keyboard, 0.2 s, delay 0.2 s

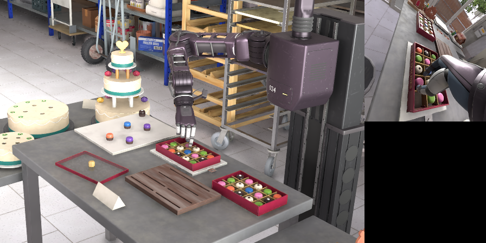R 46 791 1813, 0 100 0, 16 0 -99, 16, tips 12 19 104, 13 59 106, 6 37 61, -8 34 54, -18 34 49. Base. Camera 828, 1 37 93, 100 -3 0

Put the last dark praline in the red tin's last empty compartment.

> a2 r15 w3 z3
